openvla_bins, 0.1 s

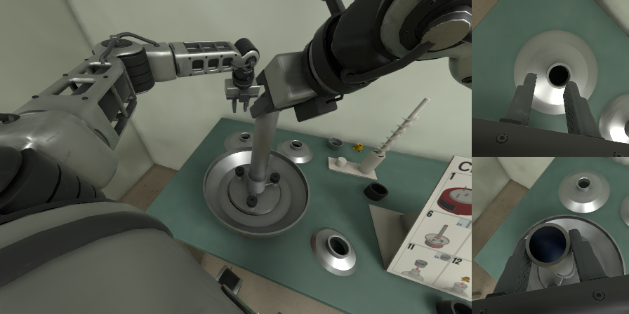R 59 -89 284, -31 5 95, 90 -30 31, 42. L 15 -191 619, -5 43 90, 99 -12 12, 32. Base. Head 35 45. Camera 494, 0 -71 -71

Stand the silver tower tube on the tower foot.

128 129 128 128 128 128 3 128 128 128 128 128 128 74 128 128 128 128 128
